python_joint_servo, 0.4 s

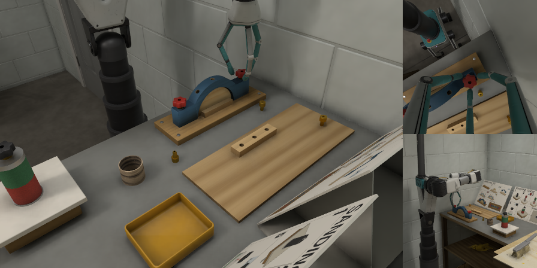R joints 97 -11 -101 74 -82 80 -135, 402 257 88, 0 0 -100, 77 64 0, 43, tips 0 -28 200, 24 14 199, -24 14 199. Torso joints 372. Camera 1062 -261 517, -69 39 -62, 52 85 -4
arm.servo_j([1.686, -0.197, -1.760, 1.299, -1.436, 1.396, -2.356])
arm.gripper.move(0.043)
arm.move_thumb(0.000, -0.028, 0.200)
arm.move_index(0.024, 0.014, 0.199)
arm.move_middle(-0.024, 0.014, 0.199)
torso.move(0.372)

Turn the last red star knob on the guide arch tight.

arm.servo_j([1.674, -0.195, -1.746, 1.297, -1.449, 1.407, -2.765])
arm.gripper.move(0.016)
arm.move_thumb(0.000, -0.014, 0.197)
arm.move_index(0.010, 0.006, 0.196)
arm.move_middle(-0.010, 0.006, 0.196)
